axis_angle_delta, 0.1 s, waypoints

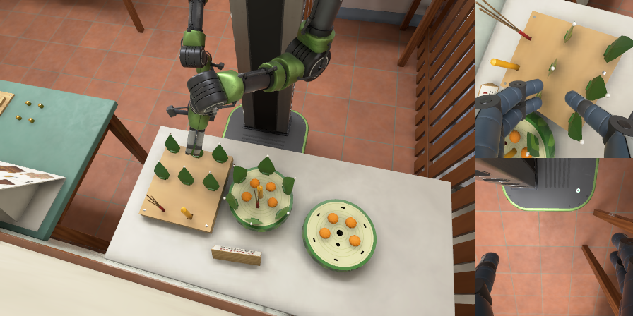R 33 -226 742, -1 0 -100, 100 10 -1, 126, tips 0 -75 146, 12 74 147, -12 74 147. L 443 -104 976, 45 -23 -87, -87 -35 -36, 25, tips 0 22 145, 12 -21 147, -12 -21 147. Base. Camera 774 187 1713, -39 -19 -90, -25 96 -9

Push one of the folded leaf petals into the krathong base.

right position: 0.0 0.1 -0.1; rotation: 0.34 -0.75 0.56 0.3; index: 0.0 0.0 0.0; middle: 0.0 0.0 0.0
left position: -5.7 -7.8 -2.5; rotation: 0.34 0.00 -0.94 17.3; thumb: 0.0 0.0 0.0; index: 0.0 0.0 0.0; middle: 0.0 0.0 0.0
base: -0.1 0.0 0.0
